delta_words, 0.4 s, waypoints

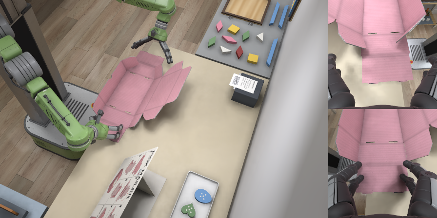R -213 1150 633, 26 74 61, 92 -1 -39, 94, tips 18 -55 147, 18 55 146, -18 51 147, -18 -55 147. L -36 1145 1026, -29 76 -58, -89 1 46, 126, tips 19 101 127, 18 -102 129, -18 -102 129, -18 102 129. Base. Camera 1179, 2 85 53, 100 -2 0

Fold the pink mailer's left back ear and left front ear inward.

R left 3 down 14 away 3 tipaway 1 tipleft 1 open 1t500500500i500500500m500518497r500504501 L left 9 down 12 near 33 tipnear 4 tipleft 2t500500500i500499500m500500500r500500500 B500500500
